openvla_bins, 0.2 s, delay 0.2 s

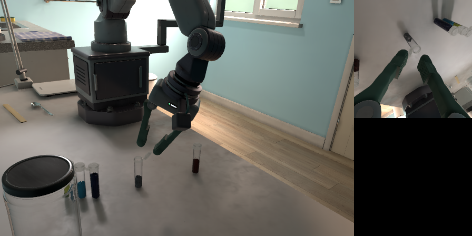R -50 47 563, -44 76 47, -88 -46 -8, 19. Camera 371, 4 -92 -38

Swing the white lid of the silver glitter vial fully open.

120 128 128 124 138 103 48
